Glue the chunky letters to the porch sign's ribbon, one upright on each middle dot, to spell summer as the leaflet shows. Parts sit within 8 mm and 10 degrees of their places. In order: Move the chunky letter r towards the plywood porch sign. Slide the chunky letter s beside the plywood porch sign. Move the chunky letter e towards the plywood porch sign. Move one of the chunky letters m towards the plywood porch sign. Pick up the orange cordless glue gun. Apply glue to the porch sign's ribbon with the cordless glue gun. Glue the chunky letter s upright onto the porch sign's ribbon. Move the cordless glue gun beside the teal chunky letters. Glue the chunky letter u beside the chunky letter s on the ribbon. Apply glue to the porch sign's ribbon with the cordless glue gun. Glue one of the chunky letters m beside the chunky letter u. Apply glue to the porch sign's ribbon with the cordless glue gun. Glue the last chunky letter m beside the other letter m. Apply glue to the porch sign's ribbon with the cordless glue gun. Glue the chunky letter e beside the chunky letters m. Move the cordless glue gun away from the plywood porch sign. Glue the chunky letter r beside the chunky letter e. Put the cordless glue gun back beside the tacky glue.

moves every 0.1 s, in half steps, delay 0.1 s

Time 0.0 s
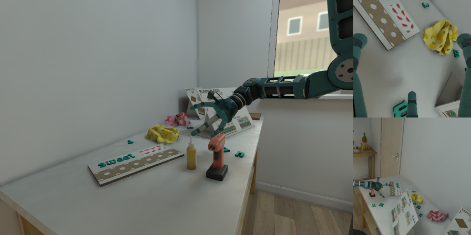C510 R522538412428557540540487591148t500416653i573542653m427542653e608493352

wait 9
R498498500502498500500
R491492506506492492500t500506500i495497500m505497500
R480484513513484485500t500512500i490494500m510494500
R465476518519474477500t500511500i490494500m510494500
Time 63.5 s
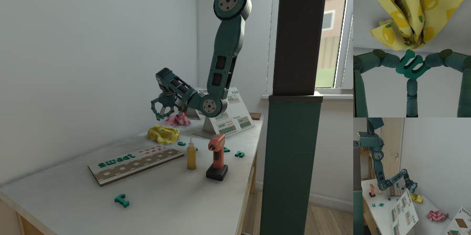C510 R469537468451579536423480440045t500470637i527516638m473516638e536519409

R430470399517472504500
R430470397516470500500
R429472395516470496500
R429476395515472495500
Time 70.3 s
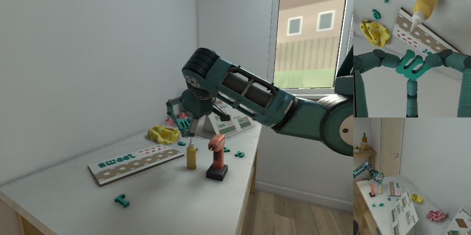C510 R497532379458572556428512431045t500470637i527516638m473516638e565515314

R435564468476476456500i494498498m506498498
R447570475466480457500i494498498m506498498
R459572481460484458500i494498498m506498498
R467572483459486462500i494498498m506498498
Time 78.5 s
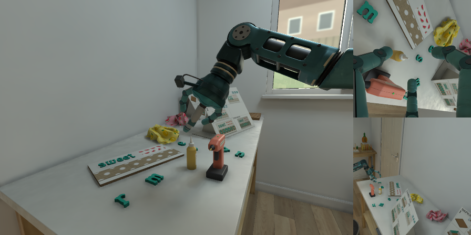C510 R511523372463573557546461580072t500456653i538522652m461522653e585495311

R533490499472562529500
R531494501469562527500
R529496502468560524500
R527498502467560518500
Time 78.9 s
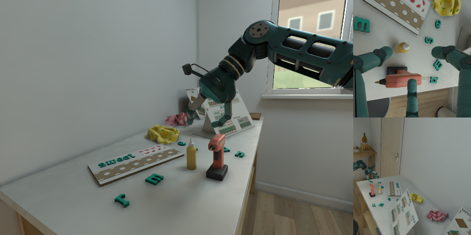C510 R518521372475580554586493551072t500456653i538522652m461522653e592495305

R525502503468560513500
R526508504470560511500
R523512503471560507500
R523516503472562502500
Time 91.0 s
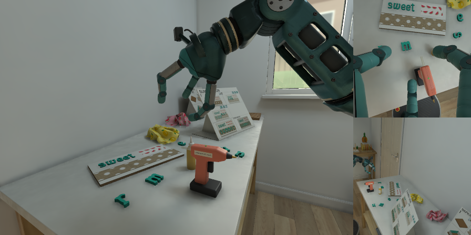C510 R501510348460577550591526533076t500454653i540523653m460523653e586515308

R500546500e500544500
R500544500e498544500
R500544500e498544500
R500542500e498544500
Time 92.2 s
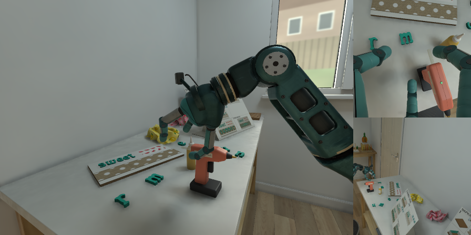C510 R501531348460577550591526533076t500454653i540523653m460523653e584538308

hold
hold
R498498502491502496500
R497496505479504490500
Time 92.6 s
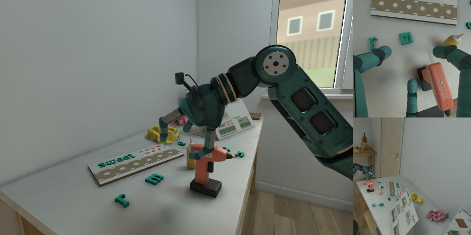C510 R501532348460577549591526533076t500454653i540523653m460523653e585538308

R491492506467508483500
R489488507458512477500
R490482509448518471500
R492482510448524471500
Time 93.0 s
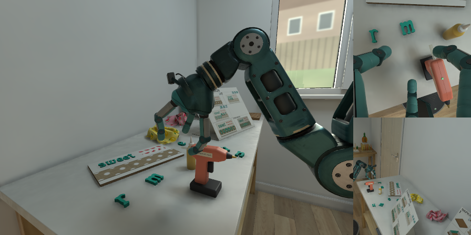C510 R499530349477594526597519517076t500454653i540523653m460523653e564532320

R504486509477532489500
R515496505510536510500
R522508497538528512500
R521516493553518500500
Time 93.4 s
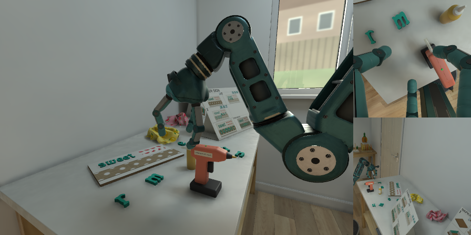C510 R501529350483594529598519495076t500454653i540523653m460523653e563532318

R514524491558514483500
R509528488555512471500
R507532484552512459500
R506532480551512454500
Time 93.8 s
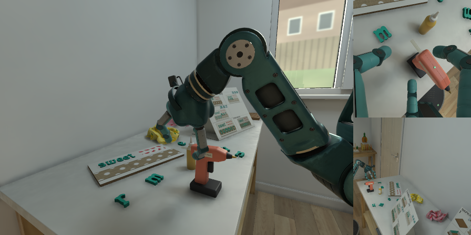C510 R505534348504576564600503491076t500454653i540523653m460523653e569535307

R505532478551514452500
R505534478550516450500
R504536481550516450500
R504534483547516453500
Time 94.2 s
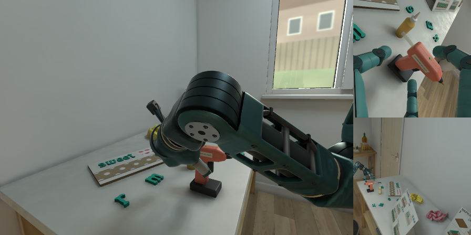C510 R506540344534541584593473476076t500454653i540523653m460523653e565534302

R505532485543516455500
R505530487538514459500
R506524488527510467500
R505518493517506478500
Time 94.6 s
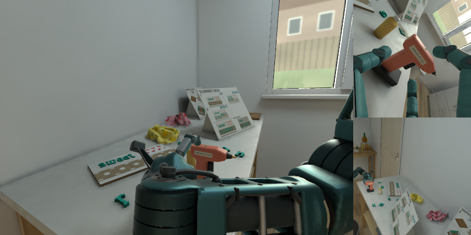C510 R508545341550504587579457457076t500454653i540523653m460523653e558531299

R502510498510504490500
R502504500503502497500
hold
hold
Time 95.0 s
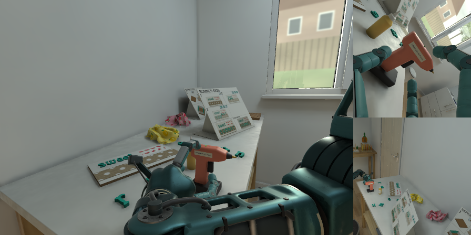C510 R508546341551498586576455454076t500454653i540523653m460523653e556530298

R507500513500502500500t500503498i497499498m502499498
R514500527500504500500t500504499i495497499m505497499
R522500542500506500500t500502499i498499499m502499499
R527500545
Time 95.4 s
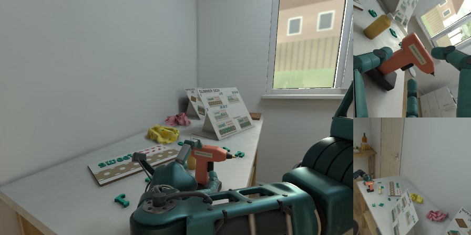C510 R511546346553498585575455452069t500457652i537521652m463521652e558531300

R526500543500502500500
R522500536
R515500523
R509500514
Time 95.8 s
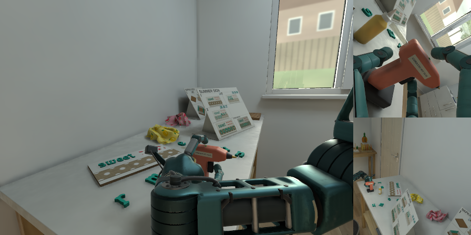C510 R515546353554498584574455451070t500457652i537522651m463522651e562533303

R503500505
hold
hold
Rt500505493i496498493m504498493
hold
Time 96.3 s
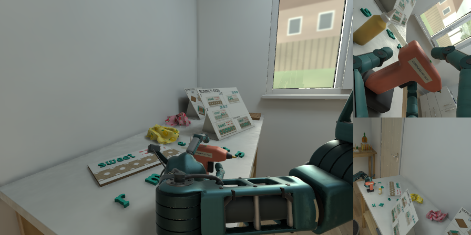C510 R516546354554498584575455451067t500458650i536521650m464521650e563533303

Rt500504493i496498493m504498493
Rt500504493i496498493m499501501
Rt500504495i496498493
Ri500500501
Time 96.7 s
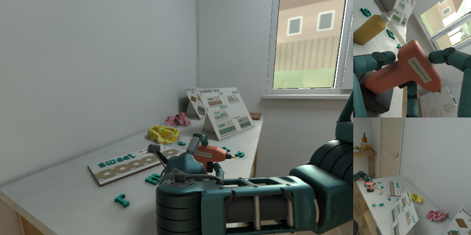C510 R516546354554498584575455451058t500465640i532518641m465520646e563533303

Rt500502498
Rt500502498m500500501
Rt500502498
Rt500501498
Rt500501499
hold
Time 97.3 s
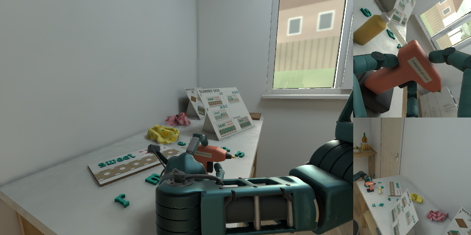C510 R516546354554498584575455451057t500468637i533519644m464521648e563533303

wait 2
Rt500500501m501499500
Rt500499504i495497498m507496498
Rt500503503i490494496m512493496
Rt500506501i487493495m514492496
hold
Rm510494497
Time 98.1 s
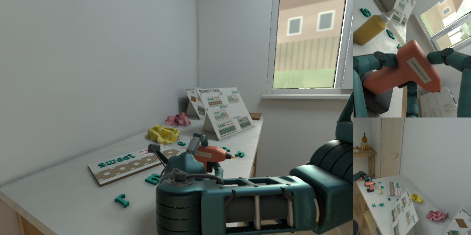C510 R516546354554498584575455451049t500469641i530517643m471517647e563533303

Rt500504498m508496497
hold
hold
R500490500
R500480502498500500500
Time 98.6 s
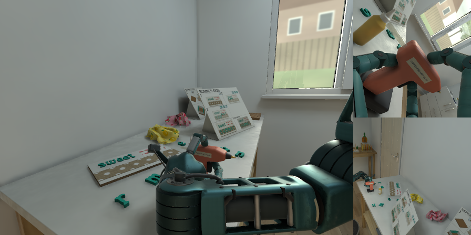C510 R516545354554498584574455451049t500469640i530517643m471517647e563533303

R502472510494496510500t500505498i492494496
R506472517490492521500i494496498
R512472528485488532500t500507497i495496498
R515474538479482542500i495496498
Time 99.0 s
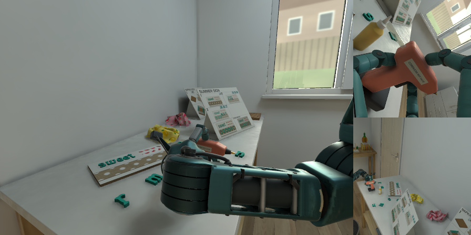C510 R517541357551508586581460456048t500468641i527516642m471517646e566534304

R517476547475480551500i495495498m506495498
R518476551474478555500i495495498m506495498
R518476551472478558500i495495498m506495497
R516476552472478560500i495495498m506494497
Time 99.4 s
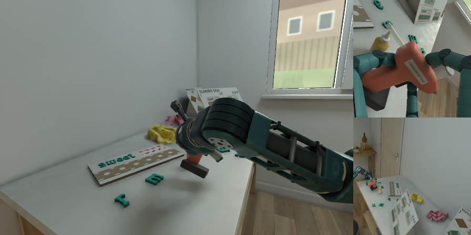C510 R520537368525544586597491477048t500468641i527516642m471517647e582537307

R511476551474482559500i495495498m506494497
R505476550475486555500i495495498m506494497
R497472550475490553500i495495498m506494497
R488470554475492553500i496494498m506494497
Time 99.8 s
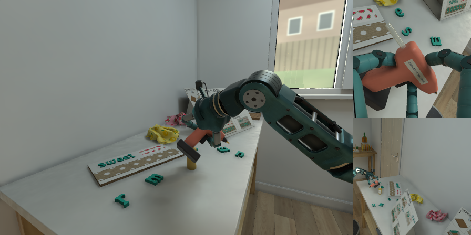C510 R520532379494564577595527485048t500468641i527516642m471517647e589538307

R481468562473494553500i496494498m506494497
R479468570473496553500t500507497i496494498m505493497
R484478582476498547500i496494499m505493498
R493490588480500539500i496494499m505493498
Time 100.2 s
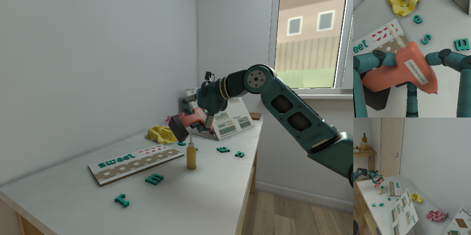C510 R516527393467570564580556480048t500468641i527516642m471517647e584537314

R504506579488500527500i496494498m505493497
R510516561493500516500i496493498m505493497
R508514533i496493498m505493497
Ri496493498m504493497
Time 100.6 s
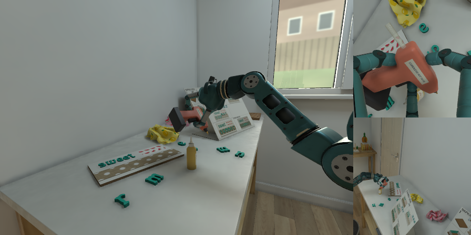C510 R517529407458569559572565476048t500468641i528516642m472516647e582536320

Ri496493498m504493497
R500498498500500502500t500507496i496493498m504493497
Ri496493498m504493497
Rt500508496i496493498m504493497
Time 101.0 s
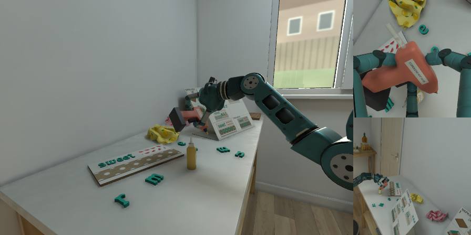C510 R516529407457568560572566476047t500469640i528516642m471516646e582536320

Ri496493498m504493498
R500490498i497493498m504493498e500490500
R500474498i497493498m504493498e500474500
R502464498i497493499m504493498e500464500
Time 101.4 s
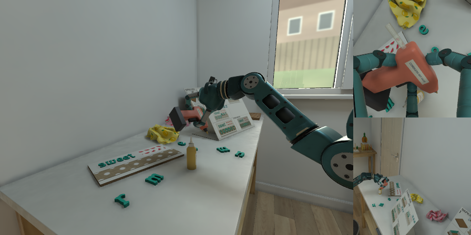C510 R516527407457568560572565476047t500469640i528516642m471517647e582534320

R502468500i496493499m504493498e500468500
R502482500i497493499m504493498e500482500
Ri496493498m504493498
Ri496493498m504492498
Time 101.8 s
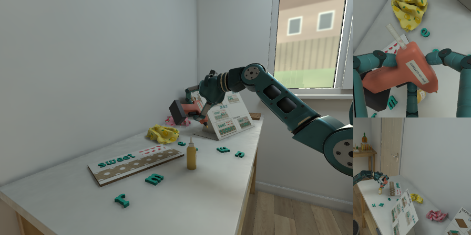C510 R517522407457568560572566476047t500469640i528516643m471517647e582530320

Ri496493498m504492498
Ri497493498m504492497
Ri497493498m504492497 B500500500
Ri497492498m503492497 B506500506
Ri497492498m503492498 B518500519
R498500502i497492498m503492498 B533501539
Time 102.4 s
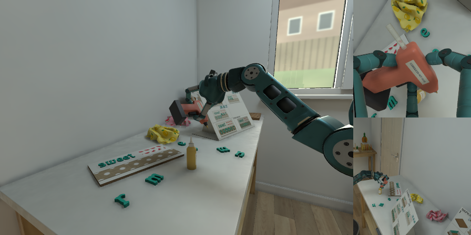C510 R517522408458568560572566476047t500469640i528516643m471517647e582530323

R495504507i497492498m503492498 B545503561
Ri497492498m503492498 B555505572
R494502501i497492498m503492497 B561506575
Ri497492498m503492497 B561506572
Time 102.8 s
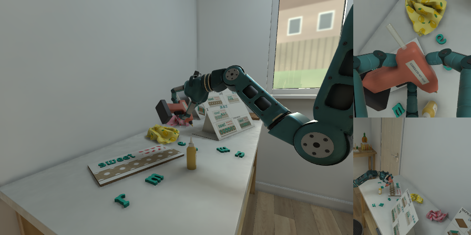C510 R499522414451568554574566485047t500469640i528516643m471517647e574530336

Ri497492498m503492497 B557506566
Ri497492498m503492498 B549505557
Ri497493498m503492498 B537504542
R503496497i497493498m503492498 B523503525
